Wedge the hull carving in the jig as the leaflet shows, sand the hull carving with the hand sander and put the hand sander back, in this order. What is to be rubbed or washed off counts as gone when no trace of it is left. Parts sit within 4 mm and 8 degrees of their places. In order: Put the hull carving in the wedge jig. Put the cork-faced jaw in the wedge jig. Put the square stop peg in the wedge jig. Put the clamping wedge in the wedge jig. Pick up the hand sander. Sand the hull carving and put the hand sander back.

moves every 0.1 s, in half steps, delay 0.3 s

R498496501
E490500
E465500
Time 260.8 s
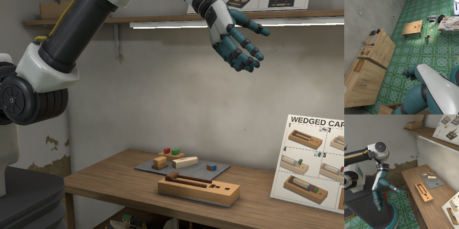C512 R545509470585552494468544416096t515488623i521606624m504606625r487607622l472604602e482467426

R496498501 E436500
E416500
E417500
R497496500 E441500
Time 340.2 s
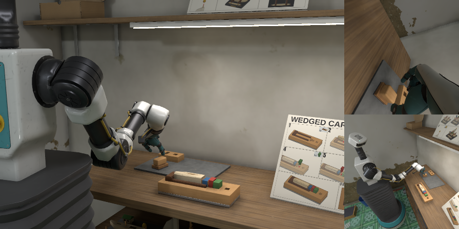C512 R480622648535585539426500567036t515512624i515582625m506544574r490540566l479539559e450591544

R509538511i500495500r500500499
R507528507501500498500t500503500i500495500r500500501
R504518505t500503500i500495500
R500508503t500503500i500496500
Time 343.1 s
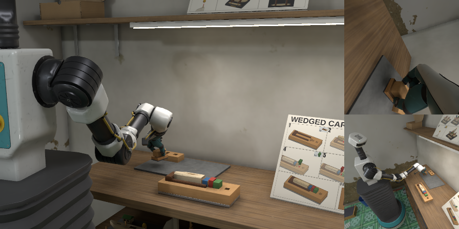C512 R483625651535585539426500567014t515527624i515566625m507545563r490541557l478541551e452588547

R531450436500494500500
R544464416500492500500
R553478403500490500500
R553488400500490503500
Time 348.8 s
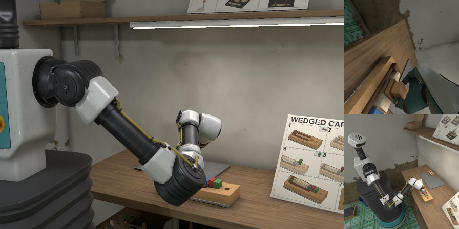C512 R510618587526585547412500548014t514527625i515566625m507545562r490543556l478542551e497591481

R550500472
R565500461
R563500464
R545500476
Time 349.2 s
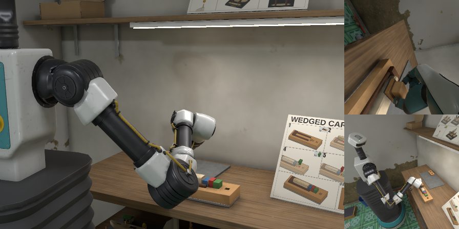C512 R511618586526585547412500548014t514527625i515566625m507545562r490543556l478542551e499589480

R509500494
R477500511
R447500529
R433500538
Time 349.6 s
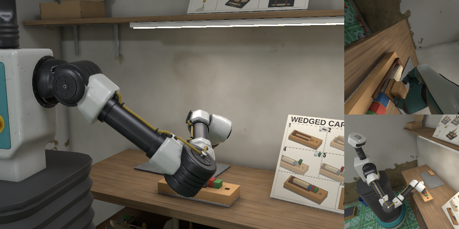C512 R520618581526585547412500548014t514527625i515566625m507545562r490543556l478542551e506580474

R437500536
R451498526
R472494514
R487484508
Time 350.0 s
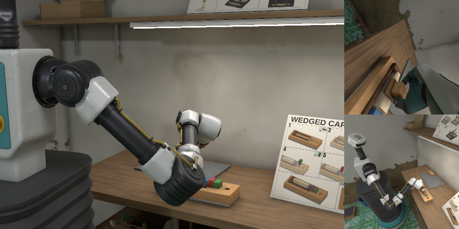C512 R510618587526585547412500548014t514527625i515566625m507545562r490543556l478542551e497591482

R492470511
R492458519
R488454523
R487456525
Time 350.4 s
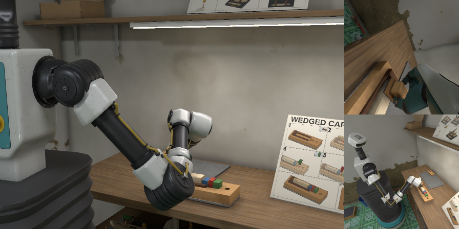C512 R506616590526585546412501548014t515527625i515566625m507545562r490543556l478542551e494594485

R490470517
R495484506
hold
hold
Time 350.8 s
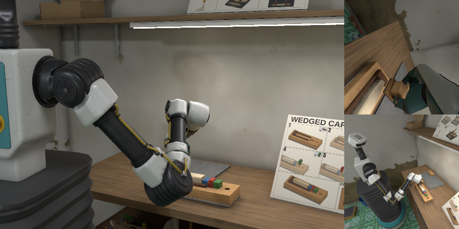C512 R504608594526585546412500548014t515527625i515566625m507545562r490543556l478542551e493595493

hold
R488498526501502498500
R479500554501504498500
R467508580500506500500
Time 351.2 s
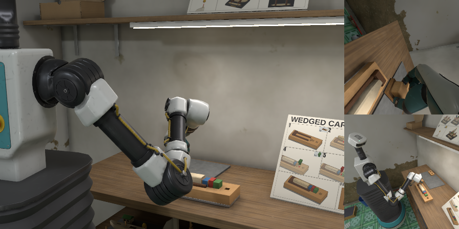C512 R505608594526585546412500548014t515527625i515566625m507545562r490543556l478542551e493594493

R463516589500510500500
R460522597500512500500
R459524598500514500500
R459524598500514500500
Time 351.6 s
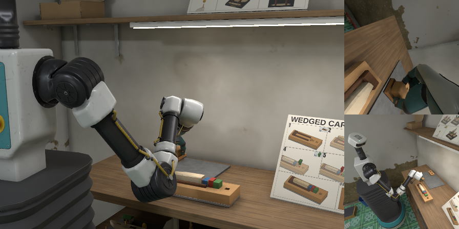C512 R500610608528585546414500551014t515527625i515566625m507545562r490543556l478542551e479600511

R459524598500514497500
R460524597500514497500
R461526595500514497500
R466530584502512497500
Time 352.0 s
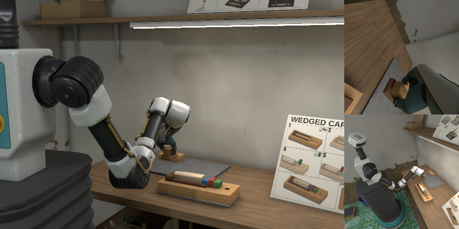C512 R492616628531585542419500559014t515527625i515566625m507545562r490543556l478542551e462598530

R470534572502510497500
R479540554501508498500
R485542538
R491540523
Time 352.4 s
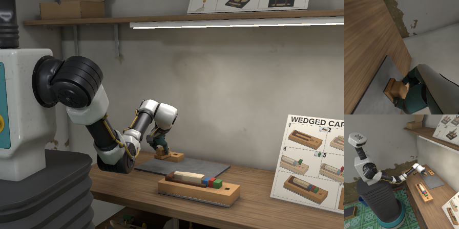C512 R486622645535585539424501565014t515527625i515566625m507545562r490543556l478542551e454591543

R495534511501502498500
R498526503
R498518499
R500510497
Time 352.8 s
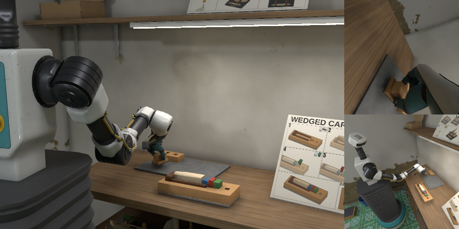C512 R484631651536585538426502567014t515527625i515566625m507545562r490543556l478542551e452588547

R500508497
hold
hold
hold
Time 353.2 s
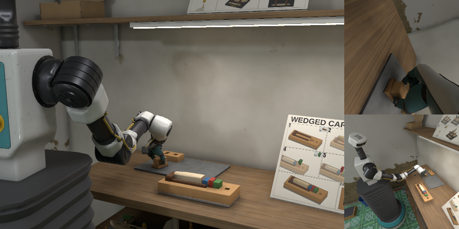C512 R484634651537585538426502567014t515527625i515566625m507545562r490543556l478542551e452588547

hold
Rt501516495i502485496
Rt501506499i501495499
Rt500499500i500501500
Rt500497500i500503500
Rt500495500i500505500
Rt500494500i500506500m500499505r500498504l501498503
Rt500496500m500499506r500499503l500499503
Rt500499500i500501500m499500507r500498507l501498505
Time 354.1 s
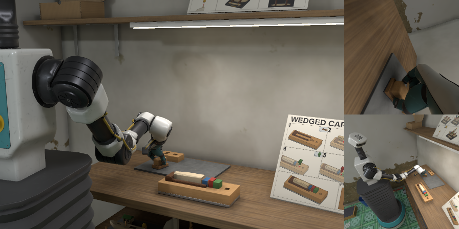C512 R484635651537585538426502567019t515523625i515569625m507545562r490543556l478542551e453588547

Rm499500506r500500504l500499503
R497494498m500500505r500500504
Rm500500502r500500502l500500502
Rm500500502r500500502
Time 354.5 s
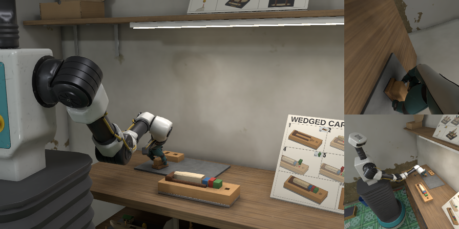C512 R484634651537585538426502567024t515520625i515573625m506544570r490541562l479540556e453588547

Rr500500502
Rl500500502
Rm500500501r500499501
R498492499t500493500i500507500l501500501
R498484499
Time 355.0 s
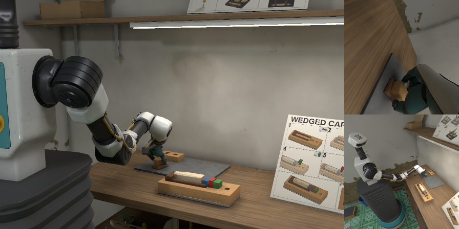C512 R484634651537585538426502567023t515520625i515573625m506543574r490541566l478539559e452588547

R497476500
R496468499
R493452490t500490500i500509500
R484432474t500486500i500514500
R478424462
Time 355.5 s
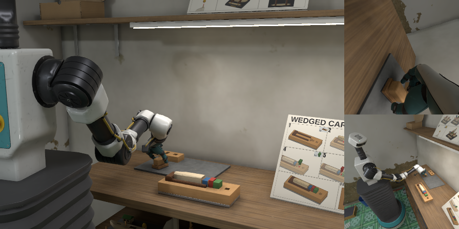C512 R484631651537585538426502567033t515514625i515580625m506543574r490540566l479540559e452588547

R477426461
R477436466i500502500
R483446473
R488462482
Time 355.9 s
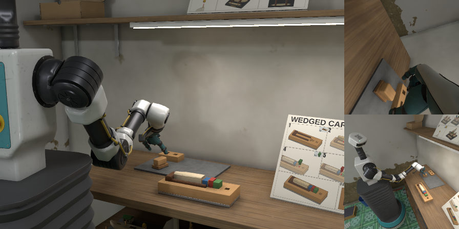C512 R480617645537584539426501567053t515500625i515593625m506543574r490540566l479540559e448591544

hold
R495492496
hold
hold
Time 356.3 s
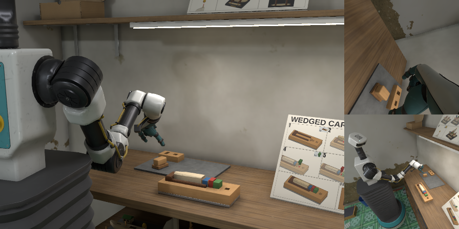C512 R478610641537585539426502567054t515500625i515594625m506543574r490540566l479540559e446592543

hold
hold
R498498499
hold
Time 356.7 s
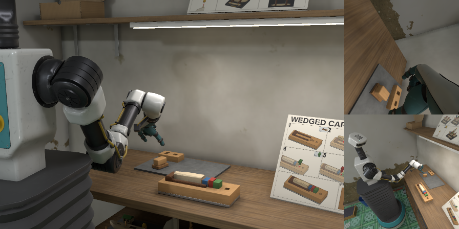C512 R478610641537585538426502567054t515500625i515594625m506543574r490540566l479540559e446592543

hold
hold
hold
hold
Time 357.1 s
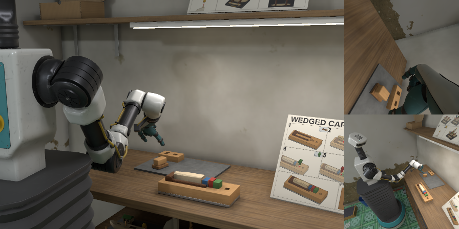C512 R478610641537585538426502567054t515500625i515594625m506543574r490540566l479540559e446592543

hold
hold
hold
hold
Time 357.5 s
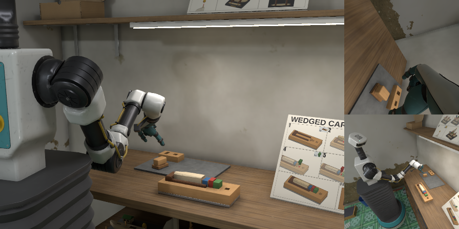C512 R478610641537585538426502567054t515500625i515594625m506543574r490540566l479540559e446592543

done
